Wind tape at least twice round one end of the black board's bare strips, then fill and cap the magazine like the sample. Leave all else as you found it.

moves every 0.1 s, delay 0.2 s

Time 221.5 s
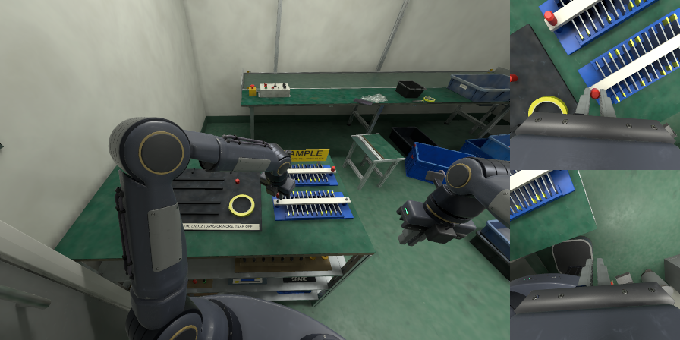C544 R594615303499600500597501477008e579536228 L520640359514597522583500444016e458543305

L499507499
L499507499
L499507499
hold
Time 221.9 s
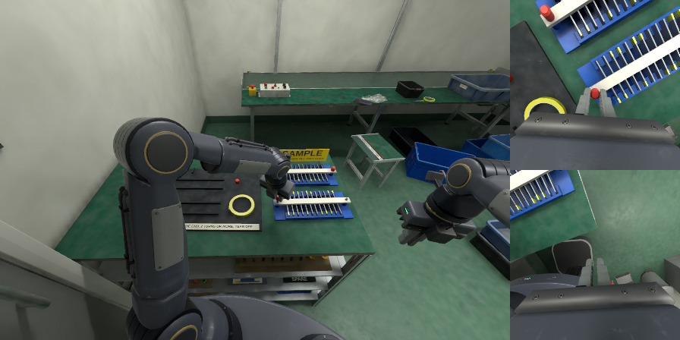C544 R594615303499600500597501477008e579536228 L520643358514597522583500444016e460544306

L499502499
hold
hold
L499502499
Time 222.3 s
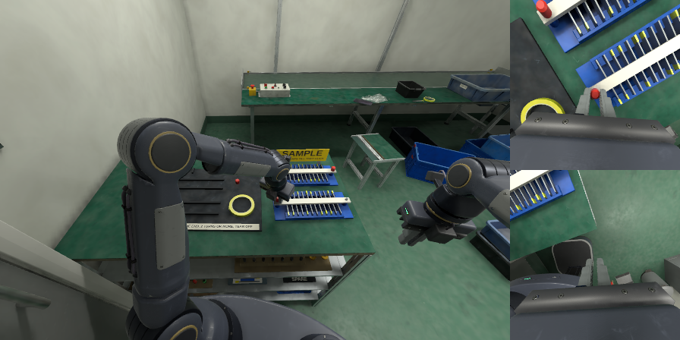C544 R594615303499600500597501477008e579536228 L520646358514597522583500444016e460544307

L499505499
L499507500
L499506500
L499508500
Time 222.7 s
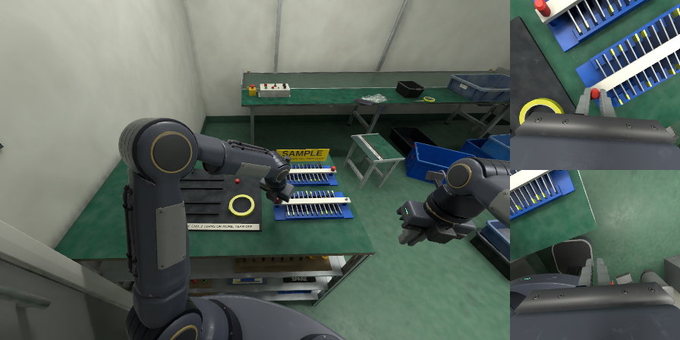C544 R594615303499600500597501477008e579536228 L520647358514597522583500444016e461545307

L499510500
L499512499
L498513499
L498513499
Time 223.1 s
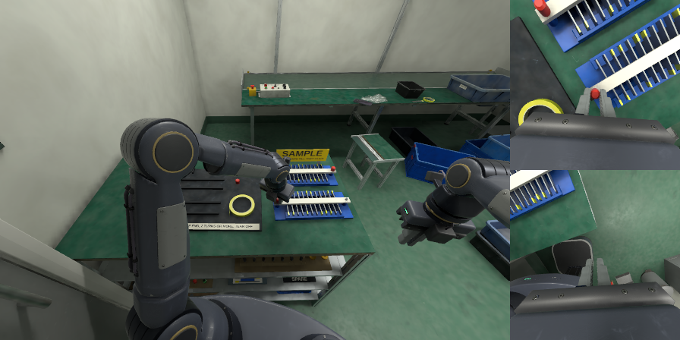C544 R594616303499600500597501477008e580536229 L521647359515596522583500444016e461545308

L498511499
L498506499
L498500499
L498498499
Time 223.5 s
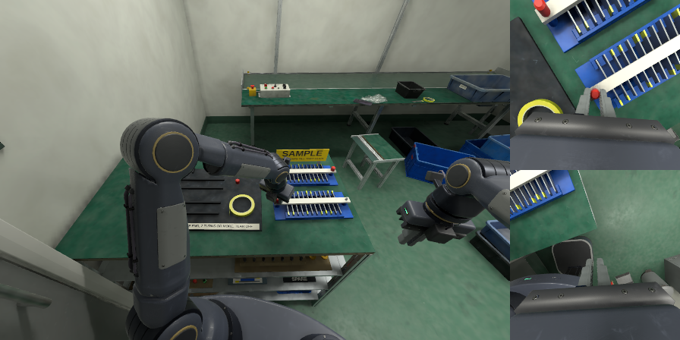C544 R594616303499600500597501477008e580536229 L521647359515596523583500444016e461545308

L498497499
L499496499
hold
L499496500500500500500
hold
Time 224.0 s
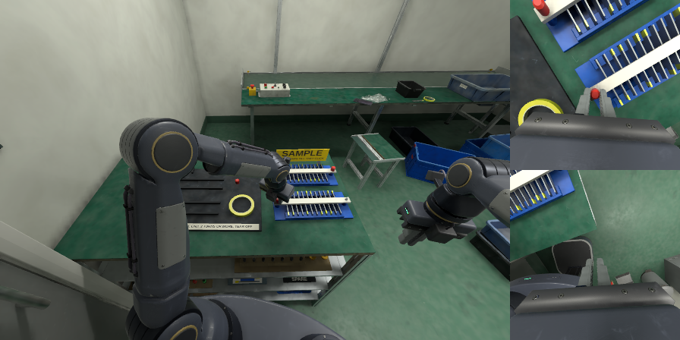C544 R594615303499600500597501477008e579536228 L520647358514597522583500444016e461545307

hold
hold
L499499499
L499501499500500500513
hold
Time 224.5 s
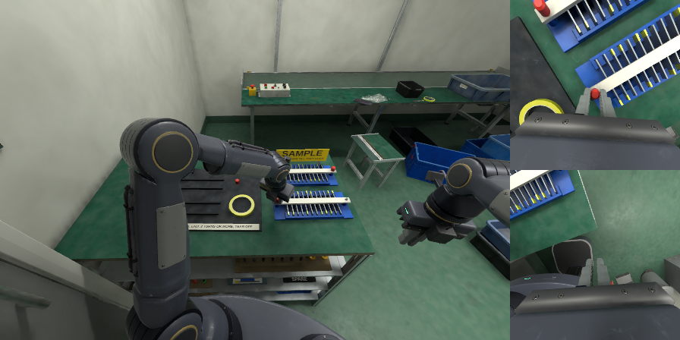C544 R594615303499600500597501477008e579536228 L520647358514597521583500444016e461545307

hold
hold
L499498499
L498488499
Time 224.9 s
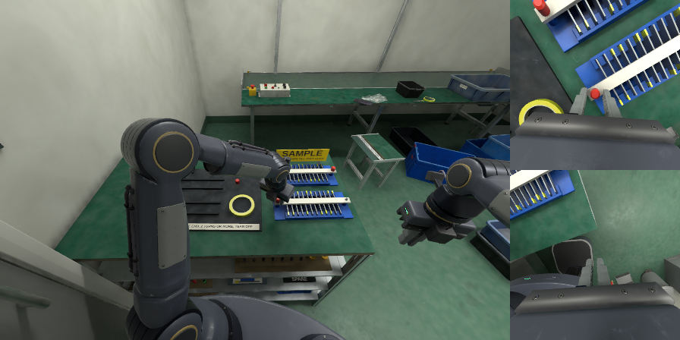C544 R594615303499600500597501477008e579536228 L520647358514597522583500444029e461545307

L496477501500499500500
L485475509500496500500
L471480520500492500500
L457492531500488500500
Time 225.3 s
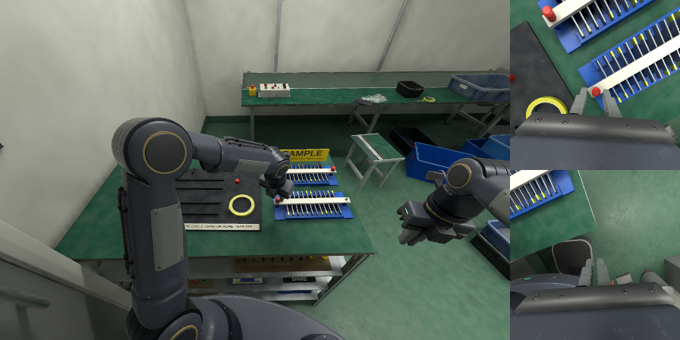C544 R594615303499600500597501477008e579536228 L519641359514597522583500445029e459544306

L449502536499486500500
L445508539499485500500
L447509538500485500500
L448509537501485500500
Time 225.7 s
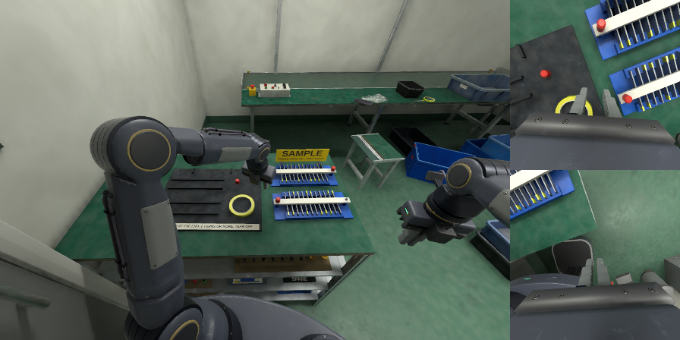C544 R594615303499600500597501477008e579536228 L502639372510597523592500460029e452543306

L454508532501487500500
L465509523501491500500
L482510512501495500500
L493509505
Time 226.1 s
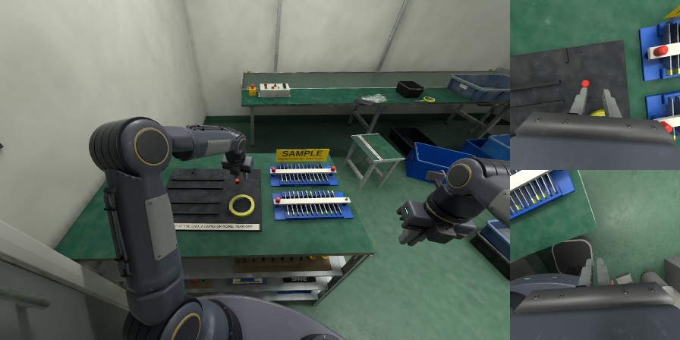C544 R594615303499600500597501477008e580536228 L482643386506597525598500479029e448547310

L497506501
L499503499
L500502499
hold
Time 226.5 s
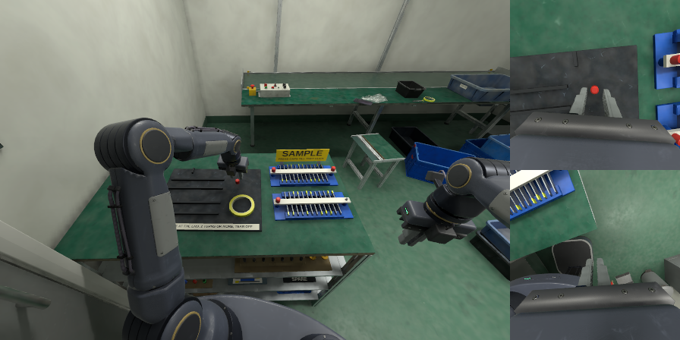C544 R594615303499600500597501477008e579536228 L479646389505597525598500481029e447549313

hold
hold
L500507500
L500515500
L500519500
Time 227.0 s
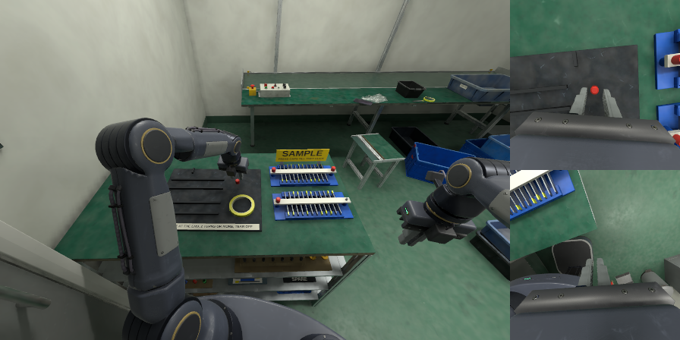C544 R594615303499600500597501477008e579536228 L479647389505597526598500481029e447549313

L500516500500500500470
L500509499
hold
hold
